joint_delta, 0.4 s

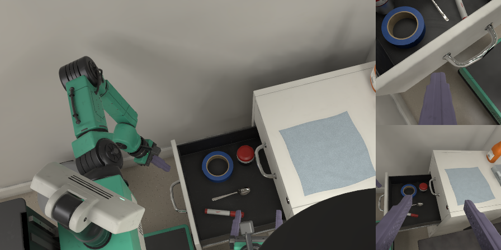R joints 71 52 -38 110 -77 80 -22, 410 -34 1049, 29 71 -64, 95 -27 13, 80. L joints 33 99 -109 108 -116 -12 -7, 203 316 576, 43 -26 -86, -51 -86 0, 0. Torso joints 621. Camera 293 -303 2185, 1 43 -90, 97 -22 -9

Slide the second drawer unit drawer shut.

R500498499498499500499500 L519475525483536525506501
